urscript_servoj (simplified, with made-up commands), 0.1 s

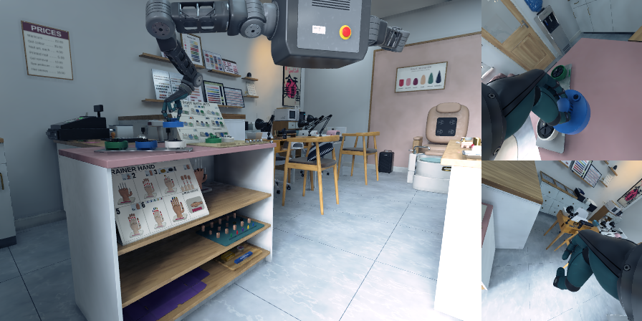R joints 98 70 -75 110 76 -82 40, 544 -333 1260, 1 0 -100, 100 -1 1, 11, tips 17 29 107, 17 65 108, 7 44 74, -10 40 66. L joints 66 89 -92 115 53 -95 141, 351 547 944, 0 0 -100, 31 -95 0, 28, tips 15 -23 124, 24 -67 126, 6 -67 125, -10 -42 56. Torso joints 427. Base. Camera -900 531 916, 96 -25 -15, -25 -97 0
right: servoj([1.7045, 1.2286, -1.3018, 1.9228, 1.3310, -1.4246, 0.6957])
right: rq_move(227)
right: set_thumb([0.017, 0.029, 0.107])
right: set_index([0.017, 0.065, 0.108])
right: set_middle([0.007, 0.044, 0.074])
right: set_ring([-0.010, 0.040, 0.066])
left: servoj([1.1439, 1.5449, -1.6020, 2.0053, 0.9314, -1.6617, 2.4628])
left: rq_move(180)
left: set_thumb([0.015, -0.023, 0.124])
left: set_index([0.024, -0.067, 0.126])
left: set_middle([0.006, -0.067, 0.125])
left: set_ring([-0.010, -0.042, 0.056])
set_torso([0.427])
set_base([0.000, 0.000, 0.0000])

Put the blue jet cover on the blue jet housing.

right: rq_move(226)
right: set_thumb([0.017, 0.028, 0.107])
right: set_index([0.018, 0.065, 0.108])
right: set_middle([0.007, 0.044, 0.073])
right: set_ring([-0.010, 0.040, 0.065])
left: servoj([1.1378, 1.5715, -1.5923, 1.9758, 1.0040, -1.6893, 2.5473])
left: rq_move(219)
left: set_thumb([0.019, -0.059, 0.111])
left: set_index([0.021, -0.046, 0.119])
left: set_middle([0.005, -0.050, 0.118])
set_base([0.000, 0.000, -0.0001])
